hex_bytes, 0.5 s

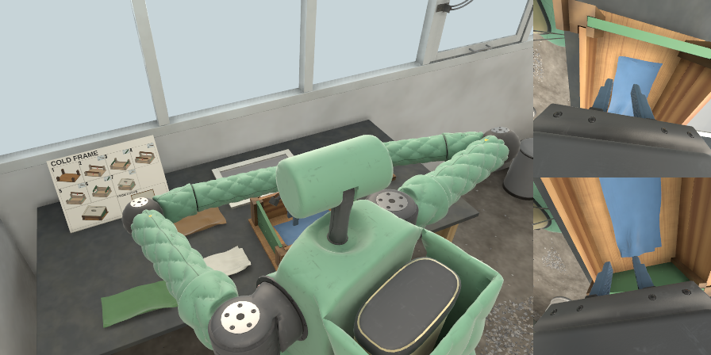R 235 1091 1162, 0 100 1, -39 -1 92, 36. L 69 1093 1092, 0 100 0, -39 0 92, 34. Base. Camera 1235, -2 63 77, 100 3 0

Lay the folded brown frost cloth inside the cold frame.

BBF9F966680580D7FFACABB69D9659800800800A90800800801
